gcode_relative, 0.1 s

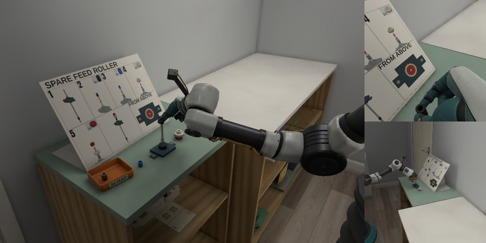R 577 -484 126, 72 -6 -69, -9 -100 0, 2, tips 15 35 125, 16 60 125, 6 45 62, -10 42 56, -22 42 51. Base. Camera 376 288 524, 15 -88 -46, -99 -17 -1

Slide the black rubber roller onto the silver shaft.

G91 G1 X-0.1 Y0.3 Z-0.7 A0.0 B0.0 C0.0 S0.0
